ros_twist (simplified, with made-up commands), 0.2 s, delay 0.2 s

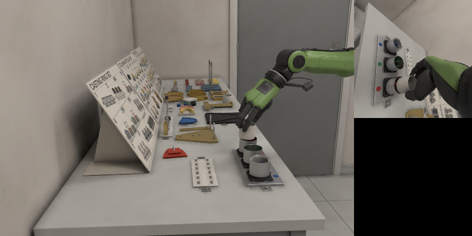R 505 -168 106, 25 -38 -89, 84 54 1, 42, tips 15 17 124, 24 74 125, 6 74 125, -10 42 57. Base. Camera 932 666 406, -23 -93 -28, -97 25 -4

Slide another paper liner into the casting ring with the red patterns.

twist: {linear: {x: 0.000, y: 0.002, z: -0.008}, angular: {x: 0.00, y: -0.02, z: 0.00}}
gripper: {position: 0.027}
thumb: {thumb_x: 0.000, thumb_y: 0.000, thumb_z: 0.000}
index: {index_x: 0.000, index_y: 0.000, index_z: 0.000}
middle: {middle_x: 0.000, middle_y: 0.000, middle_z: 0.000}
ring: {ring_x: 0.000, ring_y: 0.000, ring_z: 0.000}
cmd_vel: {linear: {x: 0.000, y: 0.000}, angular: {z: 0.00}}
